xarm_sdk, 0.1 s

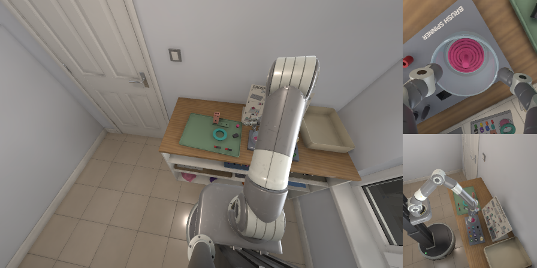R 575 -171 962, -1 1 -100, 72 69 0, 76, tips 0 -50 178, 30 123 159, 0 49 180, -30 125 157. Base. Camera 10 166 1724, 56 7 -83, 13 -99 0
arm.set_servo_cartesian([574.8, -171.4, 962.1, 179.7, -0.9, 134.0])
arm.set_gripper_position(423)
arm.move_thumb(0.0, -49.8, 178.1)
arm.move_index(30.3, 122.8, 158.8)
arm.move_middle(0.0, 49.3, 180.4)
arm.move_ring(-30.3, 124.8, 156.9)
base.move(0.0, 0.0, 0.0)

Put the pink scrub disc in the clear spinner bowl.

arm.set_servo_cartesian([574.9, -156.3, 971.0, 180.2, -1.2, 135.0])
arm.set_gripper_position(819)
arm.move_thumb(0.0, -85.8, 172.0)
arm.move_index(30.3, 124.5, 157.6)
arm.move_middle(0.0, 87.3, 173.4)
arm.move_ring(-30.3, 123.7, 157.8)
